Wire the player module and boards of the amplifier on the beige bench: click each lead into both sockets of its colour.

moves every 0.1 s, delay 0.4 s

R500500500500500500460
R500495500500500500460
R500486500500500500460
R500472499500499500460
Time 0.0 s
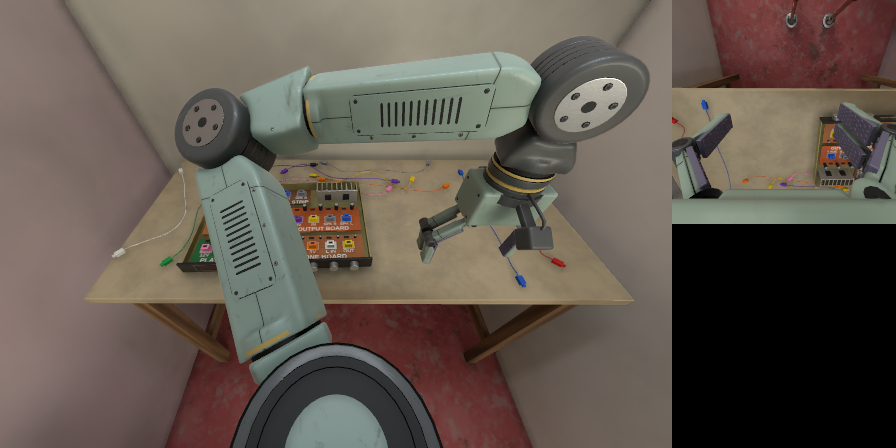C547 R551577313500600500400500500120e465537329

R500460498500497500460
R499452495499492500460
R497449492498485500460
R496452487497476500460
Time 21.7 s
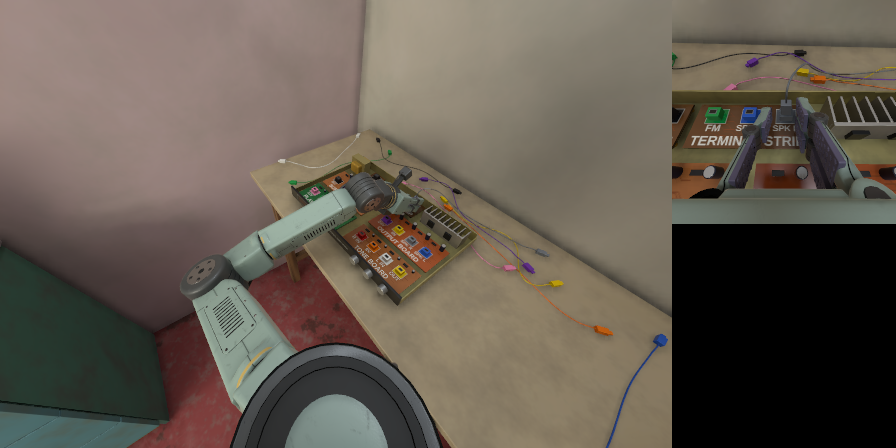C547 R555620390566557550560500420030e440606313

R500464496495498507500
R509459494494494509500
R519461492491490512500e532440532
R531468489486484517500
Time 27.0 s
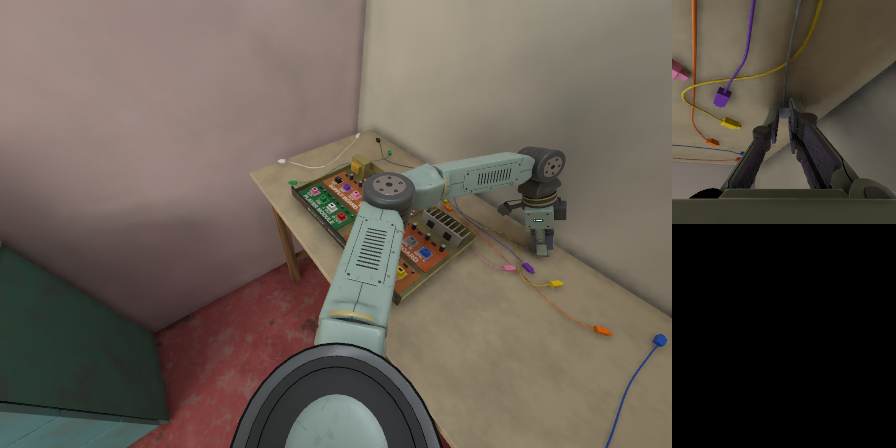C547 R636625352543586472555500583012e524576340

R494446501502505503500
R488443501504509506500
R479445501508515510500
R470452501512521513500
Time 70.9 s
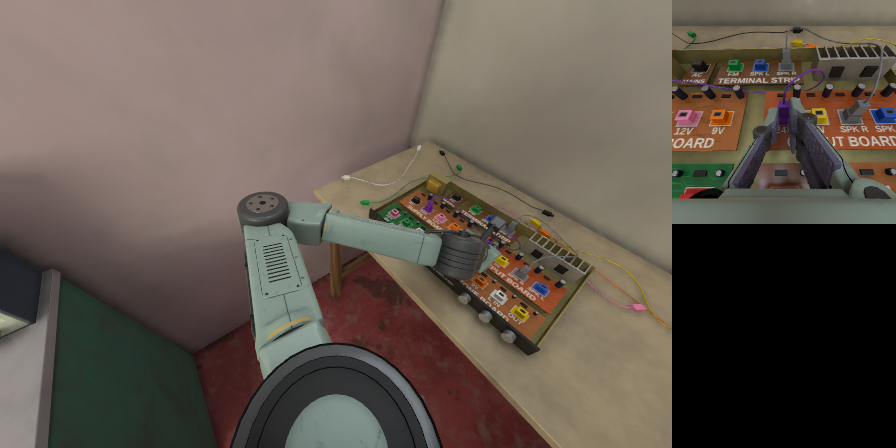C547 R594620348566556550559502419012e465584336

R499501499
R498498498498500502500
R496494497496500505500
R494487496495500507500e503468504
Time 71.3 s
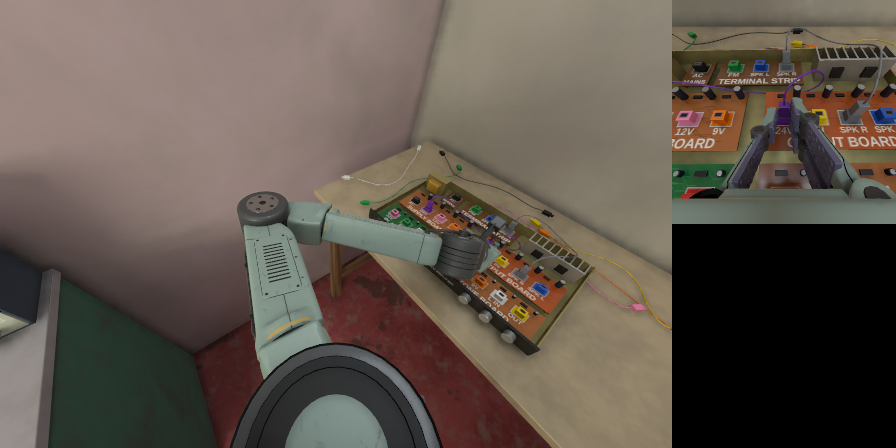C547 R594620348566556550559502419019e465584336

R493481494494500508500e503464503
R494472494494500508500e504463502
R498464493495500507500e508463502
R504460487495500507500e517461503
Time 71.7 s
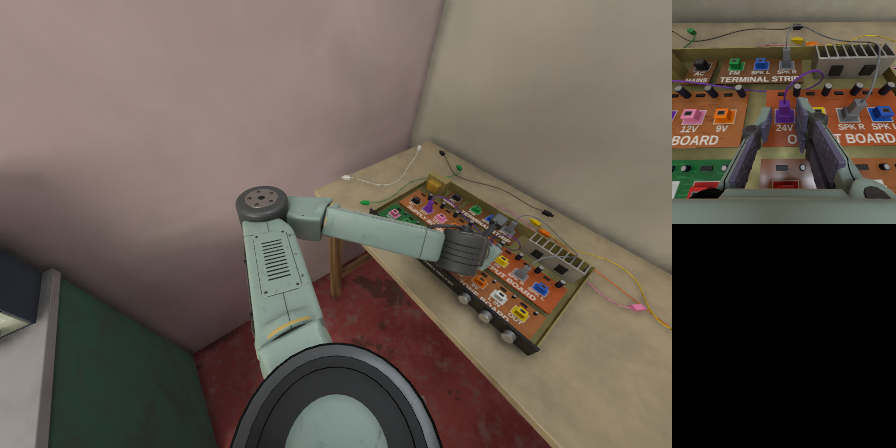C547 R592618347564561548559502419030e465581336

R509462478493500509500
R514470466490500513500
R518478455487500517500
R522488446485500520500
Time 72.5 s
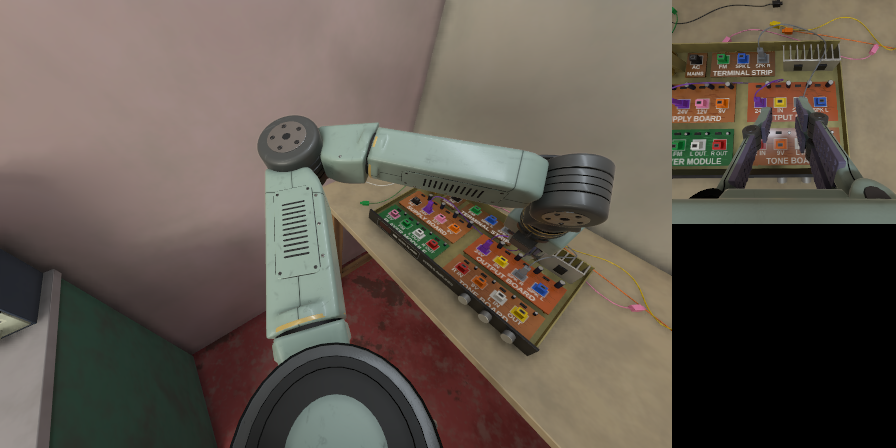C547 R597594328540586531558501419030e483550339

R524500437487500517500
R523501439488500516500e564507477
R523501438488500514500
R524502438489500513500
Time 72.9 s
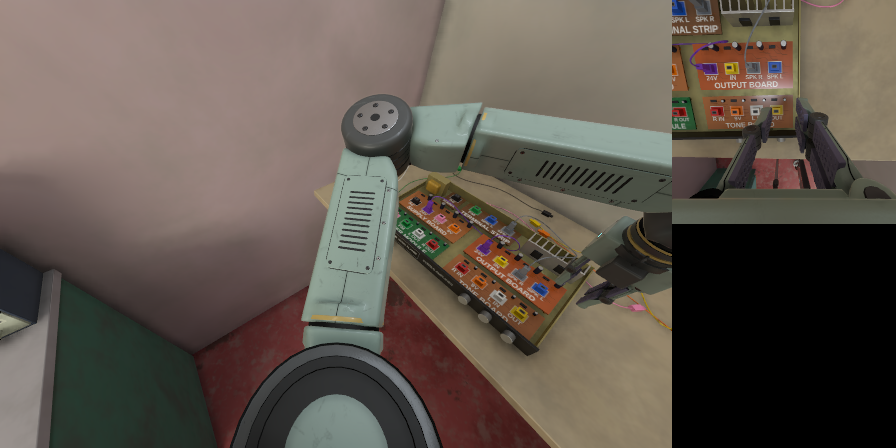C547 R607593303513599510558501418030e514541337

R524501438490499512500
R523501439491499510500
R522502438491499509500
R522502437492500508500
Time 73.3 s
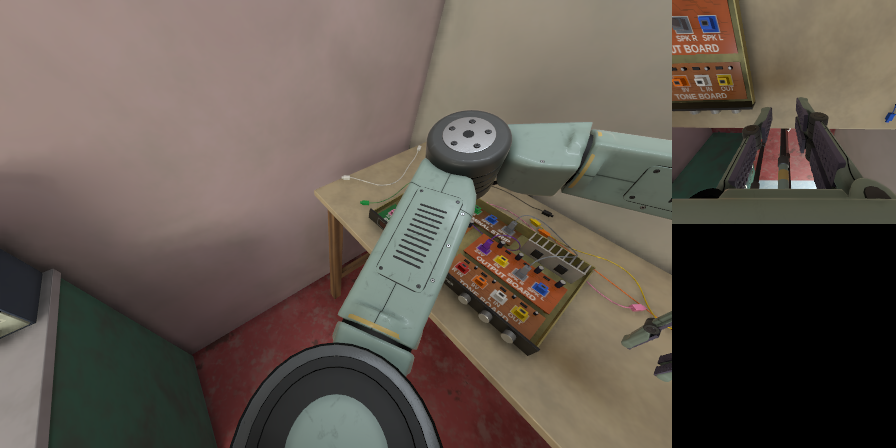C547 R617593276490599492558499418030e542542327

R522501436493500507500
R521502438495499505500
R520505440495499504500
R520513442496499503500
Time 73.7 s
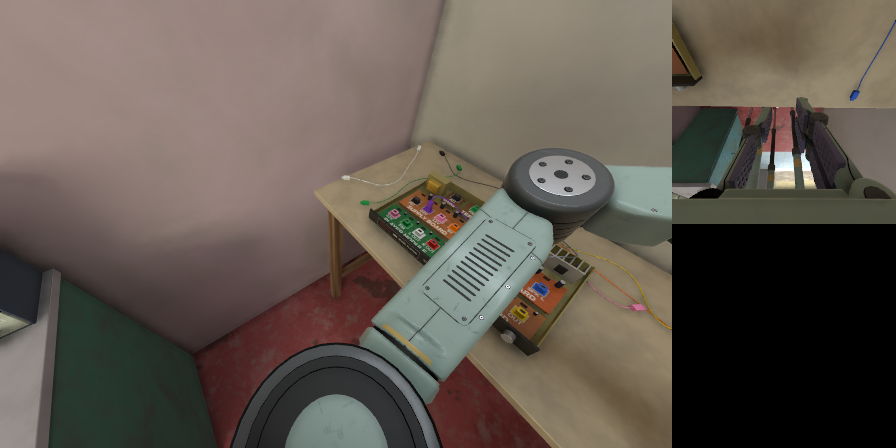C547 R627593250474594479559498419030e563547311

R518523448497499502500
R513533461
R510539472498499500500
R506541485
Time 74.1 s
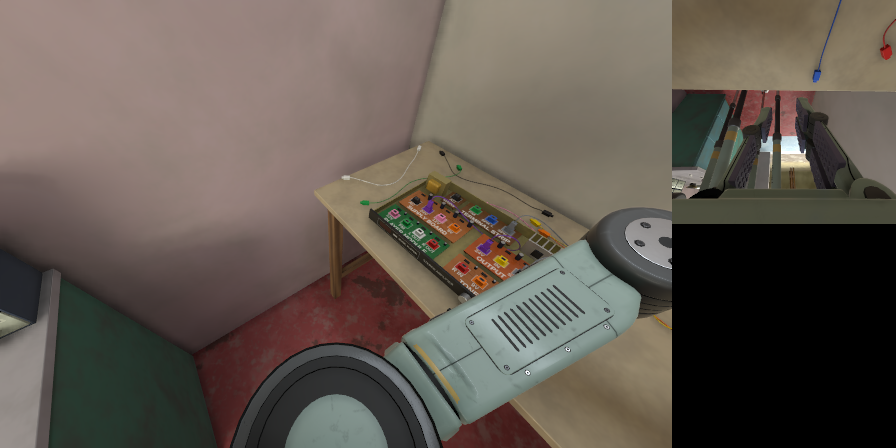C547 R636595224466590472559497419030e579551291

R503539494
R501531499
R501521501500500499500
R500510501
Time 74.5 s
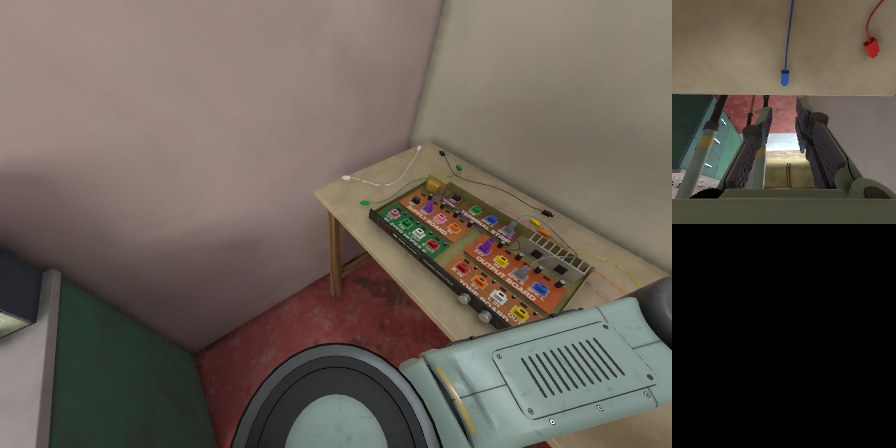C547 R641609208464588469560497420030e586559275

hold
hold
hold
R500501500500501501500
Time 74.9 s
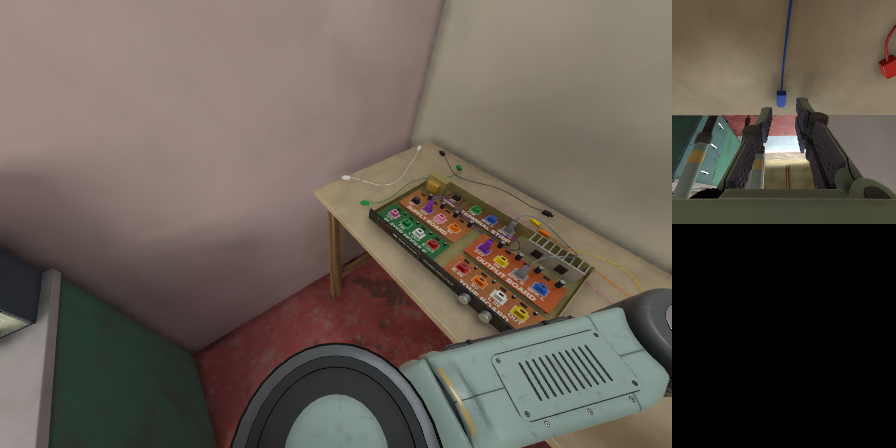C547 R641620207465588469560496420030e587566275

R500503500500502502500
R500506501500502503500
R500507502501502504500
R500508501501502504500
R499508500500502503500
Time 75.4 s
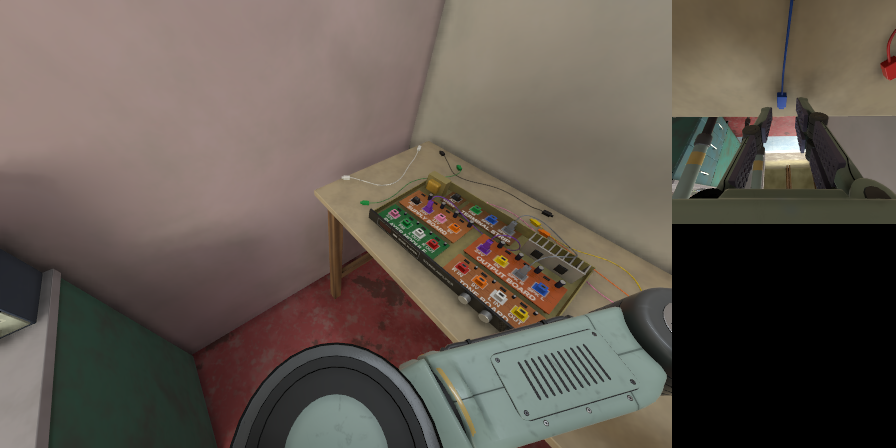C547 R641621207464588469560496420030e587566275

R500506500
R500503500
hold
R500501500500500500470
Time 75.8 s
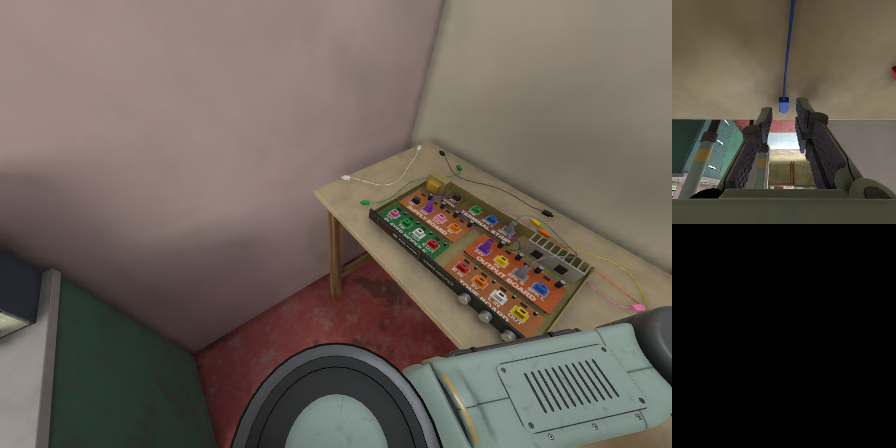C547 R641623208459586471557500418030e588569271

hold
hold
hold
hold
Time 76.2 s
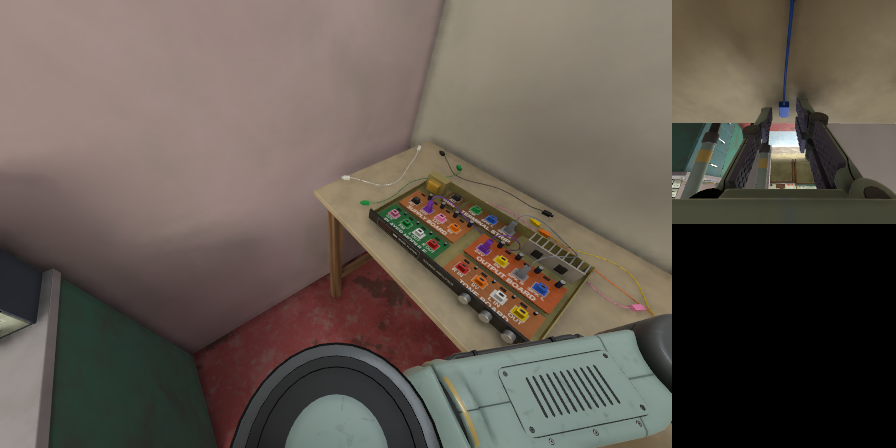C547 R641625208458586471557500418030e588570270

hold
hold
hold
hold
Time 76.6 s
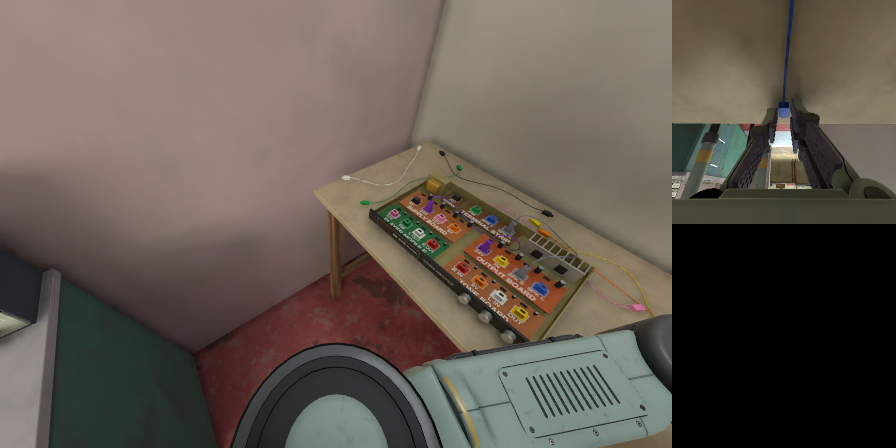C547 R641625208458586471557500418013e588570270

hold
hold
hold
R500493500
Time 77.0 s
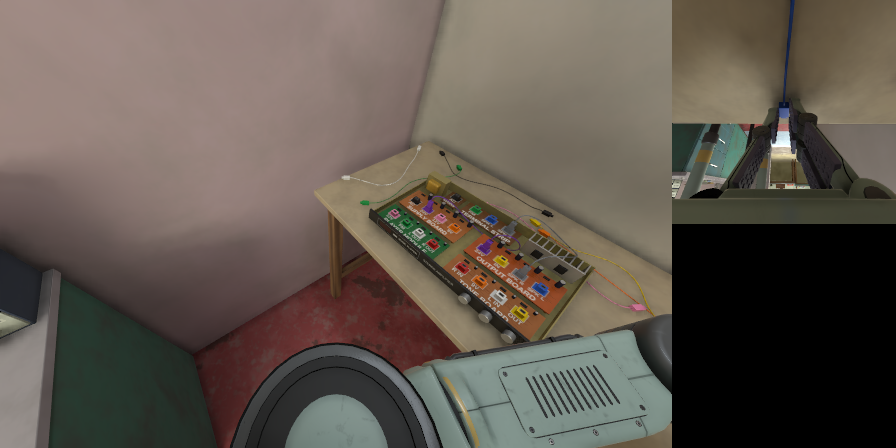C547 R641625208458586471557500418012e588570270

R500483501
R499470504501500499500
R499458508502500498500
R497447518503500496500
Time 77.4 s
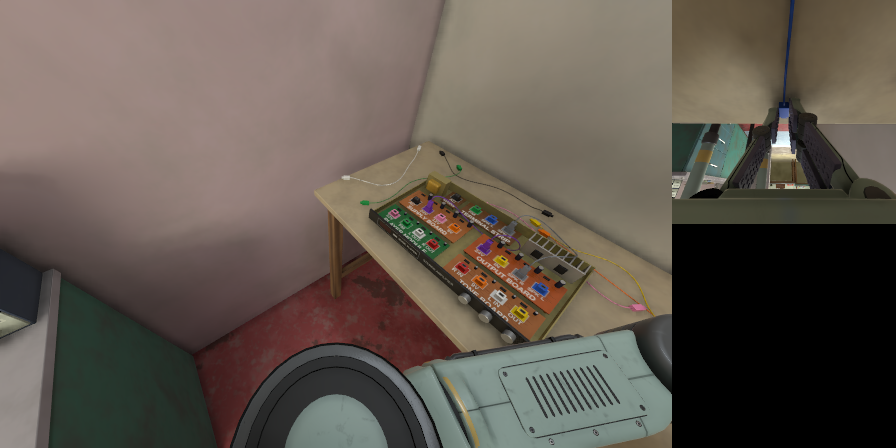C547 R641625208458586471557500418012e588570270

R494439529504500494500
R492434544506500491500
R490430555509500489500
R488431563510500487500
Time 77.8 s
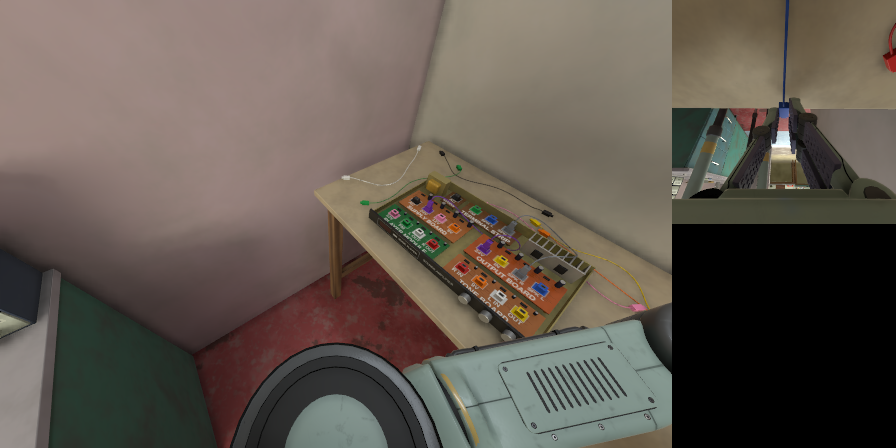C547 R641614209459587472557500418012e587564271

R487436564510501487500
R488442565511501487500
R488450566511500487500
R487462567511500486500e458475533
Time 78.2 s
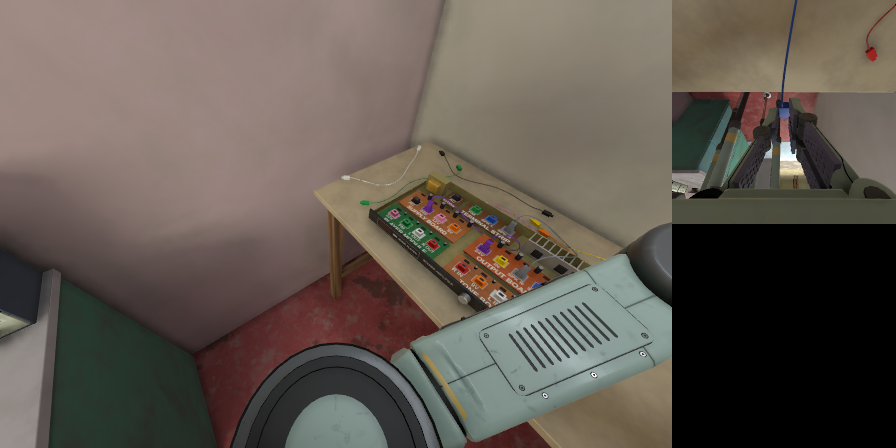C547 R638586227472594480557500418012e579545285

R487475567511500486500e462492537
R488487568511500486500e460500539
R488496567511500487500e456502537
R488500566511500486500e453503535
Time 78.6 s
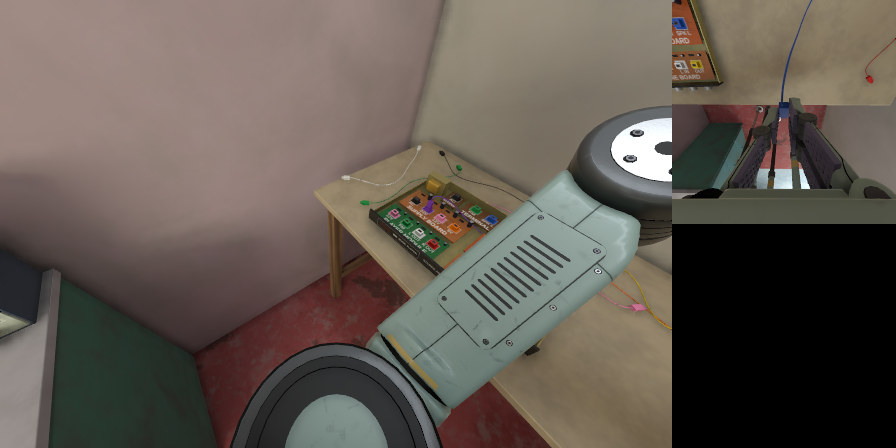C547 R632561254491599495557501418012e562527300

R488501565511500486500e457515536
R488501565510499486500e458521534
R488503567510499486500e454520530
R487506567511500486500e450518525
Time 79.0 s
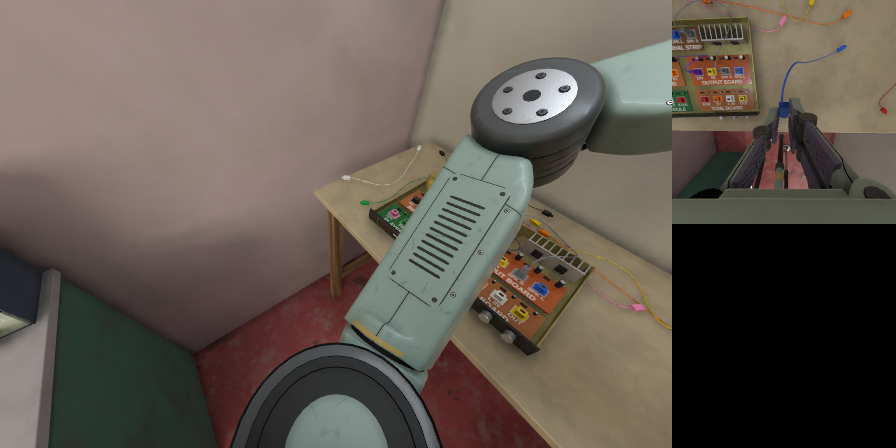C547 R627554283512599511557502418012e544525316

R487511567511500486500e450522523
R488521566511499486500e450531522
R488533567511499485500
R488544568511500485500
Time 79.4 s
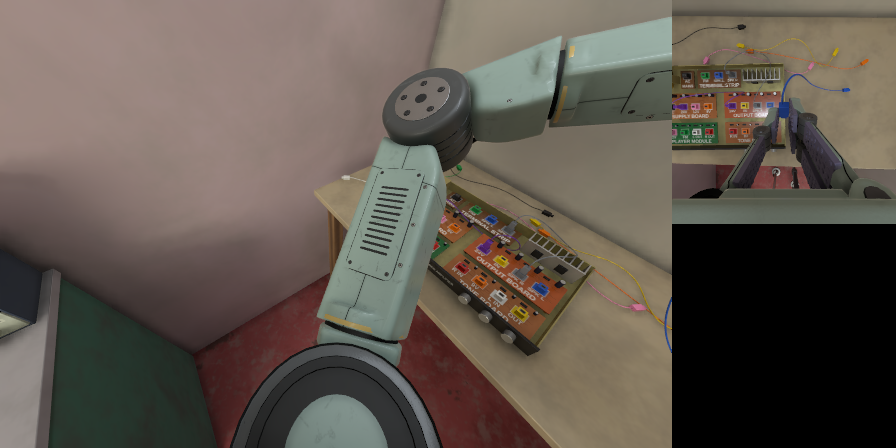C547 R622555311532591525558502419012e525532330

R488550565510500486500
R489556560509499487500
R491558554508499488500
R493557542507500491500
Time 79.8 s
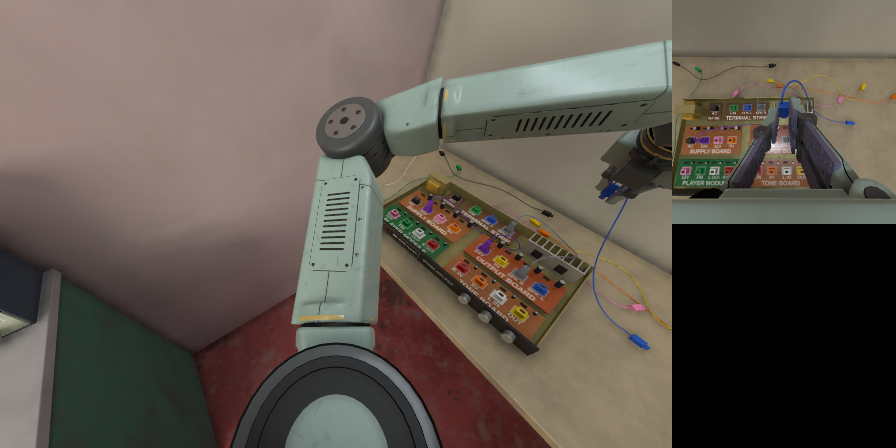C547 R616564339550577539559503419012e504545339

R495557531505500493500
R497551517503500496500
R499543507
R500531502
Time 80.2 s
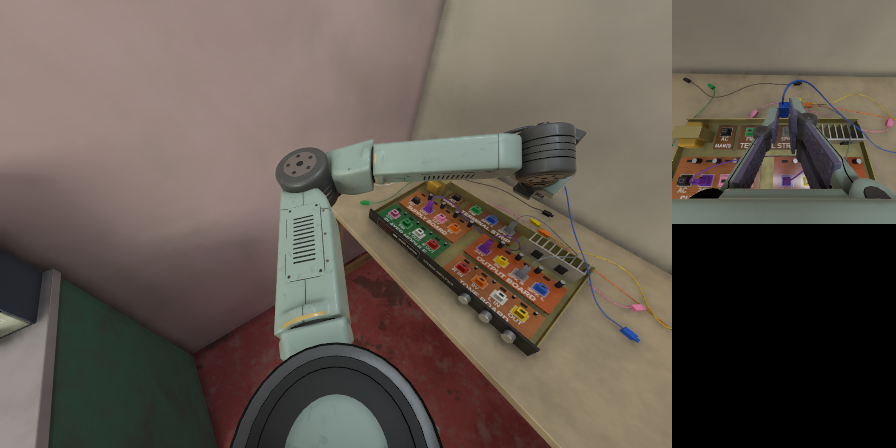C547 R612586365563561549560502420012e485568342

R500521500500500500500
R500510500
hold
R500501500
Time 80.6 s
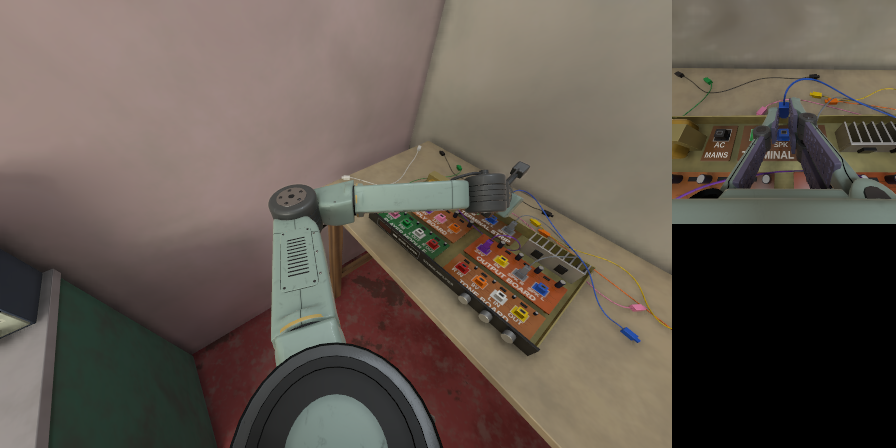C547 R610606374567554552560502420012e479585341

hold
hold
hold
R499504499501499499500
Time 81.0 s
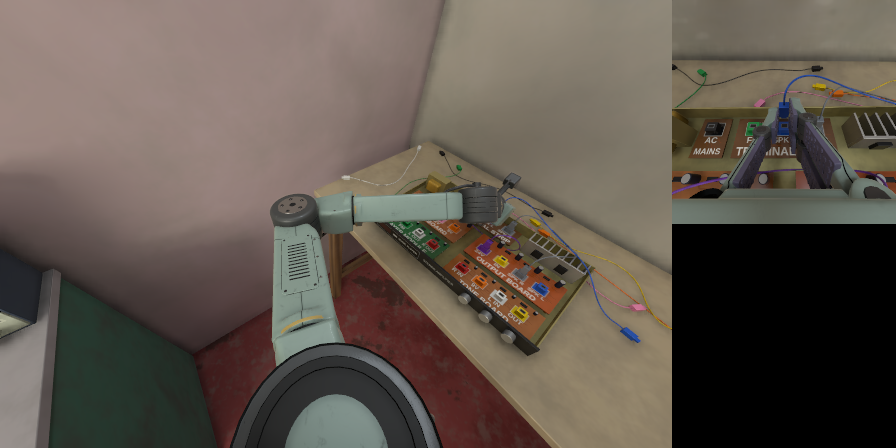C547 R610612374567553552560502420012e479589340

R498508498
R499510499
R499508500500500499500
R500508500
R500507500e501500500
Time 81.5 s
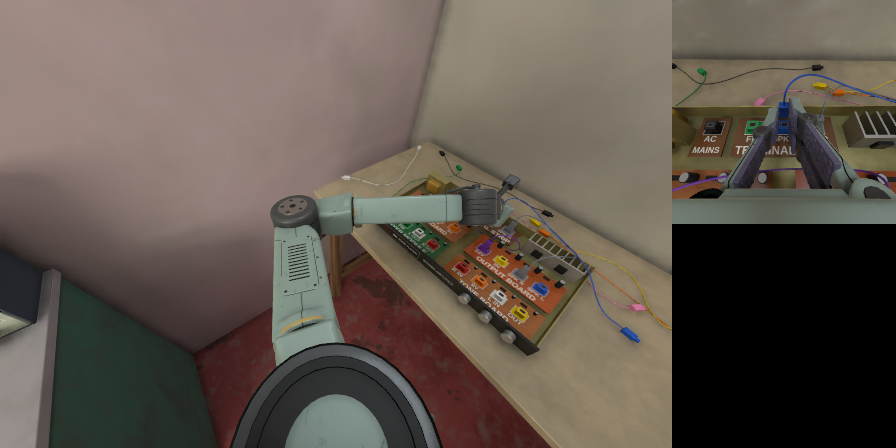C547 R610613374567553552560503420012e479590340

R500505501e501500500
R500504501e501500500
R500507501
R501508501499500501500
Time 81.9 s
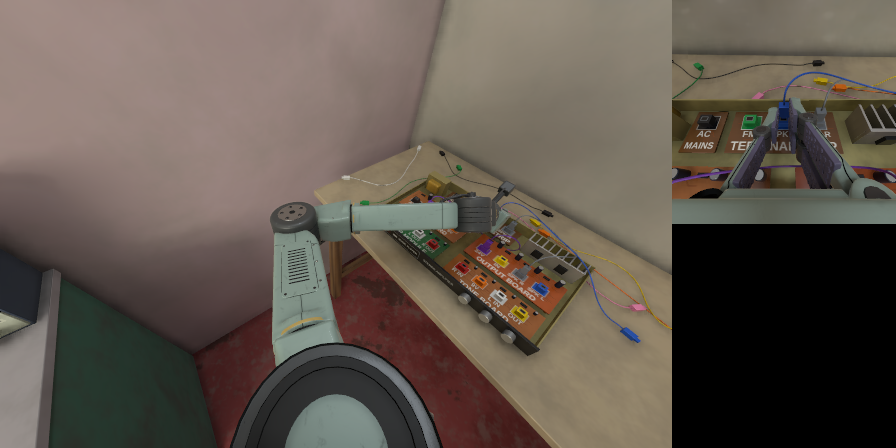C547 R610617373567552553561502420012e478593339

R501510501498499502500
R501512501
R501514501498500503500
R501516502
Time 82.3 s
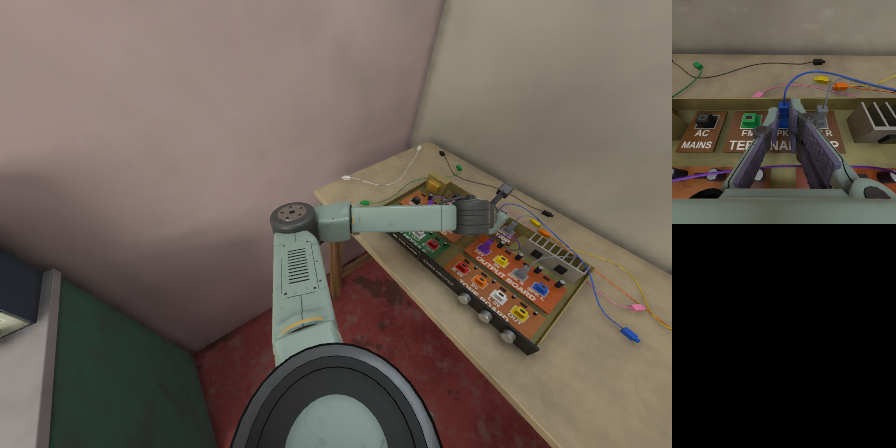C547 R610618374568551553560502420012e478593339

R502518502497500504500
R502517502
R502518501
R502518501496500504500
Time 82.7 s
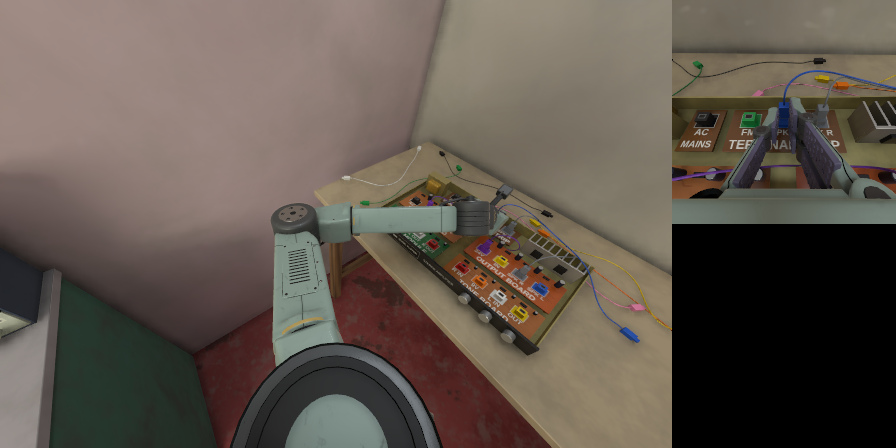C547 R610619374567552553561503420012e479594339

R502519502
R503516502
R502509501498499502500
R501503500500499500500
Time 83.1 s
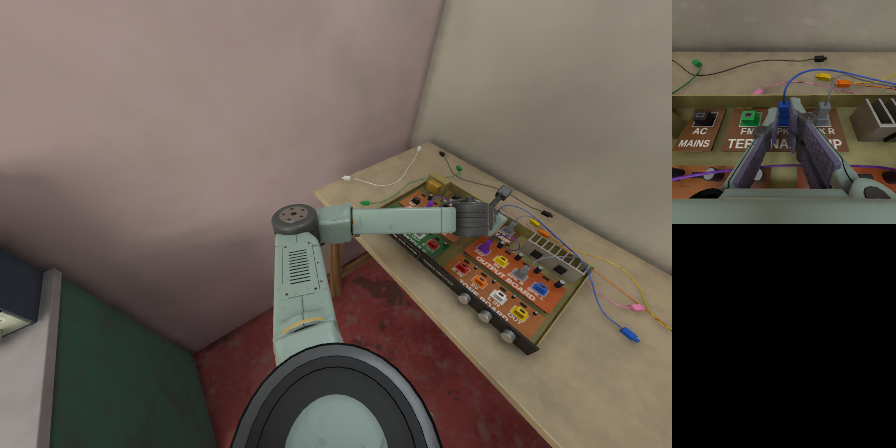C547 R610620374567552553561503421012e479595339

R501502500
hold
hold
R501504500
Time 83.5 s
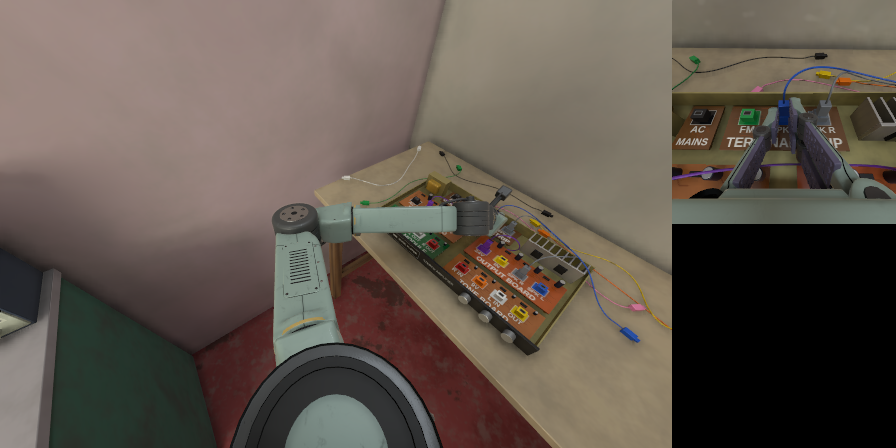C547 R610620374566553553561502421012e479594339

R501506500499500501500
R501509500498500502500
R501511500
R501513501498500503500
R502515501
R502517501497500503500
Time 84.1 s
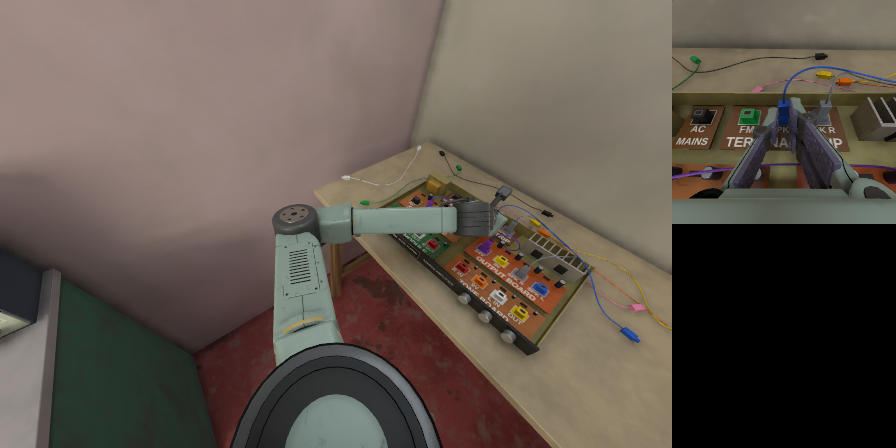C547 R610620374566553553561502421012e479595339

R502518501
R502518501497499504500
R502517501
R501511500498500502500
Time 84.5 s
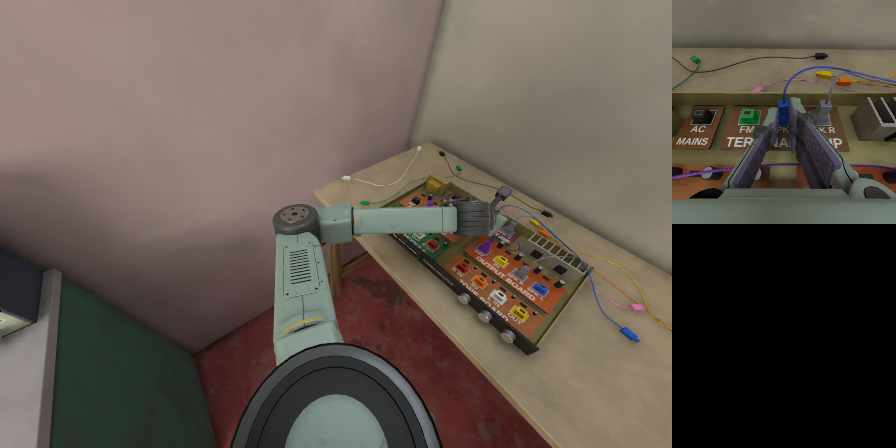C547 R610621374566553553561502421012e480595339

R500504500499500500500
R500503500500500500500e501496501
Re501496501
hold
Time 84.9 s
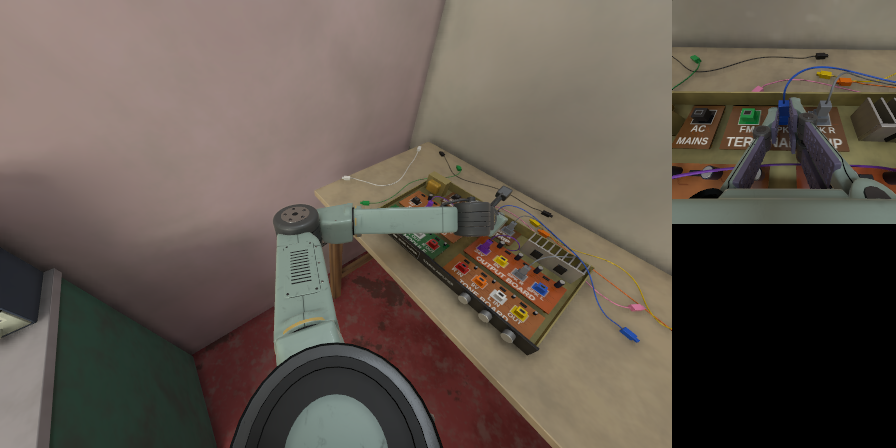C547 R610620374566553553561502421012e480595339

hold
R500501500
R500500500
R500499500
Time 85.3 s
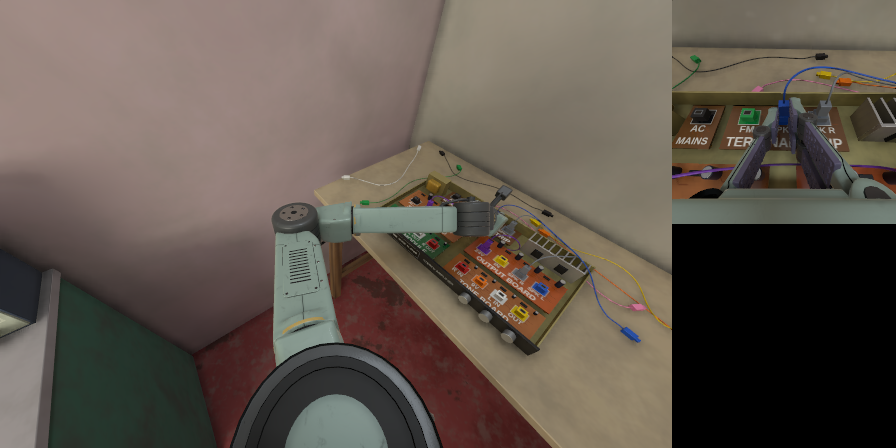C547 R610620374566553553561502421012e479594339

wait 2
R500500500500500499518
hold
R500500500500500500500
hold
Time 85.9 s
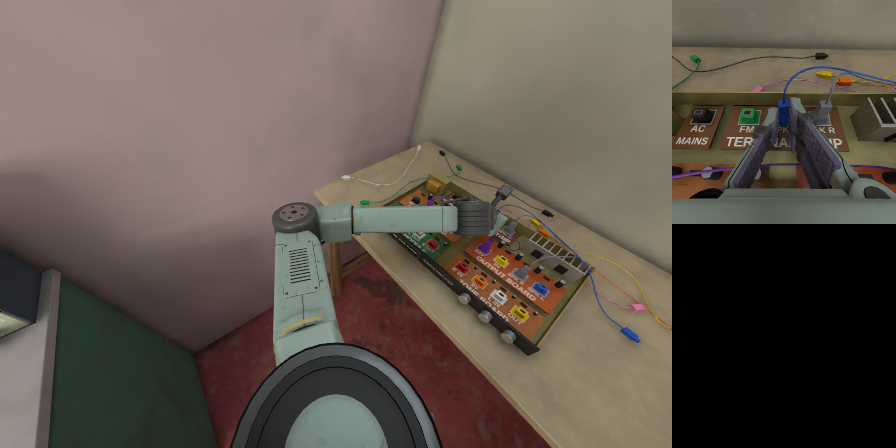C547 R610620374566553553561502421012e479594339

R498498498499499502500
R496494496497499504500
R494487495495500507500
R493481494493500508500
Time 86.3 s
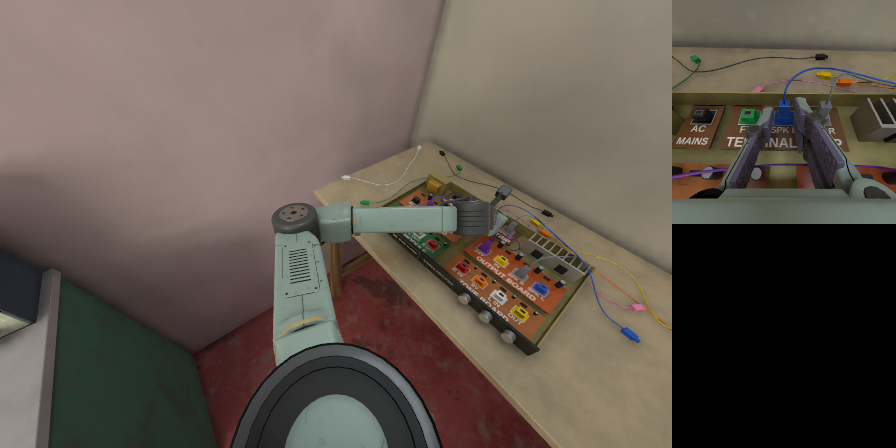C547 R610620374566553553561502421030e479594339

R495472494494500508500
R499464493495500507500
R505460490494499508500
R511461485492497511500
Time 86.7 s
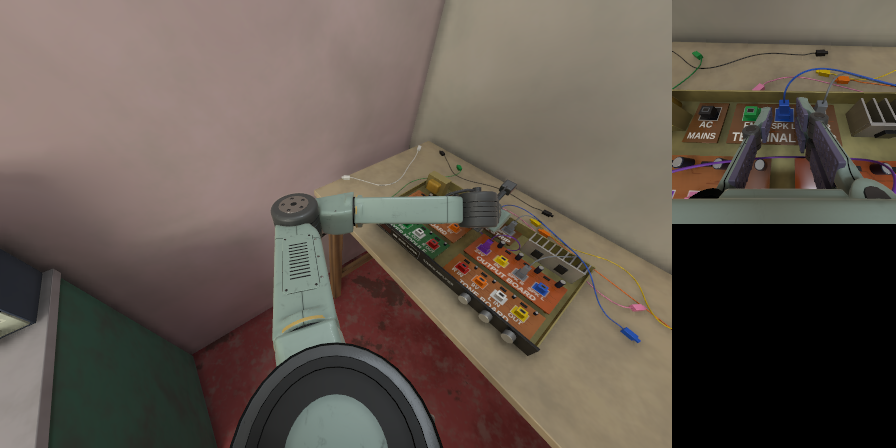C547 R608616372562560550562502421030e479589340

R519468476488495516500
R525477468484493520500
R531487460481490522500
R533495457481487521500
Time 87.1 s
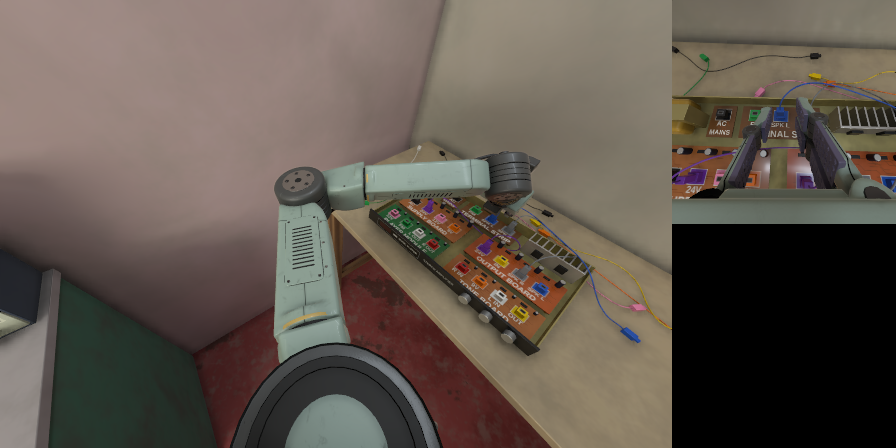C547 R608601368554571545562502422030e484574342

R534498455480483520500
R532499457481480517500
R531500456482478513500e568491467
R531500456483475510500e559492465
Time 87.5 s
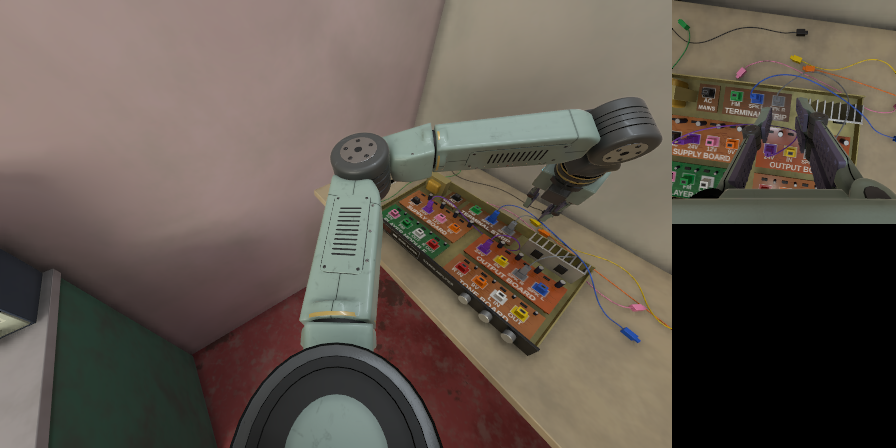C547 R619593354526592530571503429030e510558342

R531499456484471507500e548497466
R529500457486469504500e538503472
R528501457488466501500e523508482
R527501457489464499500
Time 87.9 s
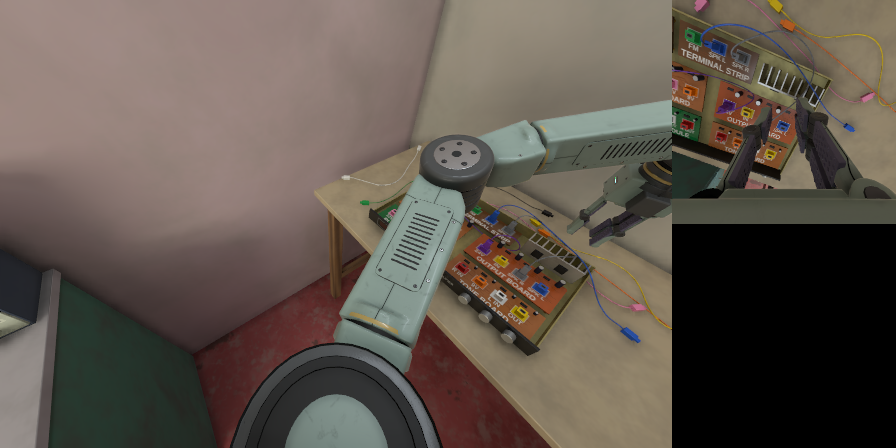C547 R633593335498600505588505452030e543552330

R524501460492465497500
R521501464494467496500
R516507471496473497500
R511514479498479497500
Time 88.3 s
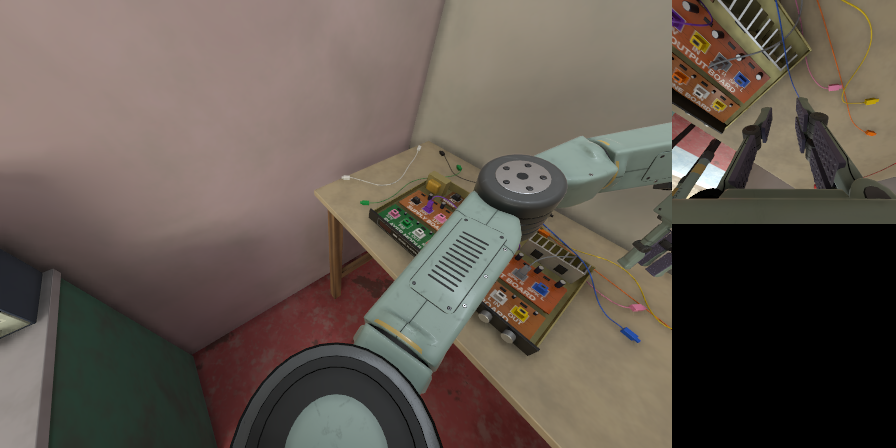C547 R645593317496598483600504497030e559553318

R506521489499488498500
R502524495499494499500
R501523499
R501517500
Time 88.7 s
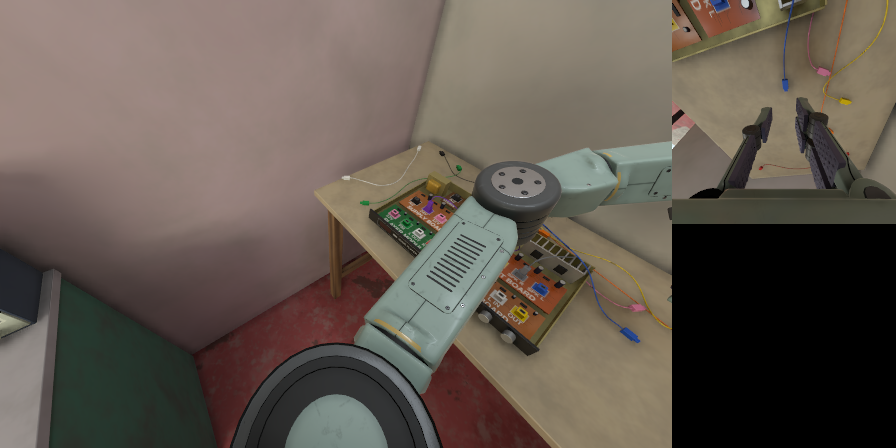C547 R653595302509597477592501539030e560555318

R500508500
hold
hold
R500500500
